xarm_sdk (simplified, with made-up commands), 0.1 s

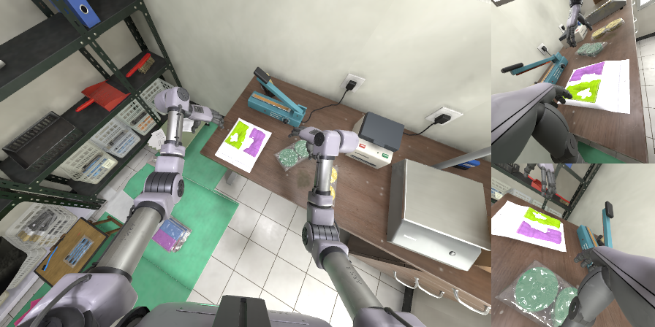R 580 -218 853, 0 0 -100, 82 58 0, 96, tips 15 -22 118, 27 115 118, 5 117 119, -17 117 115, -42 112 96. L 640 220 853, 0 0 -100, -35 94 0, 96, tips 15 22 118, 27 -116 119, 5 -117 119, -17 -116 116, -42 -111 97. Base. Camera 216 5 1525, 36 3 -93, 8 -100 0
right.set_servo_cartesian([580.0, -218.4, 853.0, -180.0, -0.1, 125.2])
right.set_gripper_position(850)
right.move_thumb(15.3, -21.7, 117.6)
right.move_index(27.0, 115.2, 118.4)
right.move_middle(5.0, 116.6, 119.3)
right.move_ring(-17.2, 116.8, 115.4)
right.move_little(-41.9, 111.6, 96.5)
left.set_servo_cartesian([640.1, 219.7, 852.8, 179.8, -0.1, -159.8])
left.set_gripper_position(850)
left.move_thumb(15.3, 22.0, 117.5)
left.move_index(27.0, -115.5, 118.8)
left.move_middle(5.0, -116.8, 119.4)
left.move_ring(-17.1, -116.4, 116.1)
left.move_little(-41.8, -111.4, 96.6)
base.move(0.0, 0.0, 0.0)

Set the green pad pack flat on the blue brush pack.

right.set_servo_cartesian([579.8, -217.9, 848.7, -180.0, -0.1, 125.2])
right.move_thumb(15.2, -22.1, 117.4)
right.move_index(27.5, 115.1, 118.5)
right.move_middle(5.0, 116.8, 119.3)
right.move_ring(-17.3, 115.7, 115.9)
right.move_little(-42.1, 111.5, 96.6)
left.set_servo_cartesian([640.0, 219.7, 852.2, 179.8, -0.1, -159.8])
left.move_thumb(15.2, 22.4, 117.4)
left.move_index(27.0, -116.1, 118.7)
left.move_middle(5.0, -116.3, 118.9)
left.move_ring(-16.8, -117.0, 115.3)
left.move_little(-41.6, -111.7, 96.8)
base.move(0.1, -0.1, 0.0)
